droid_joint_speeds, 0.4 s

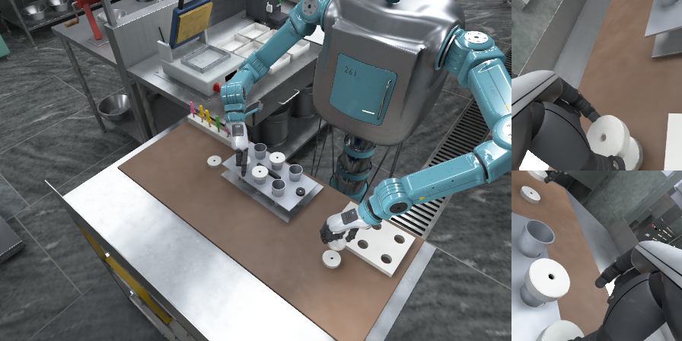R joints 28 36 -27 104 55 -62 -14, 498 -176 986, 12 11 -99, 70 69 16, 50, tips 16 2 124, 15 89 126, 7 44 74. L joints 87 45 -114 89 83 -25 3, 523 193 948, 1 0 -100, -71 71 0, 30, tips 16 -15 124, 15 -76 125, 6 -44 67. Torso joints 412. Base. Camera 1056 378 1798, -51 -45 -73, -65 76 -2

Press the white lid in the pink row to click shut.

[0.05, 0.04, 0.03, 0.12, 0.01, -0.11, 0.10, 0.54, -0.001, 0.007, 0.001, 0.000, 0.000, 0.000, 0.000, 0.000, 0.000, -0.01, -0.34, 0.18, 0.29, -0.84, -0.35, 1.10, 0.84, 0.000, 0.000, 0.000, 0.000, 0.000, 0.000, 0.000, 0.000, -0.008, -0.001, 0.000, 0.000, 0.000]
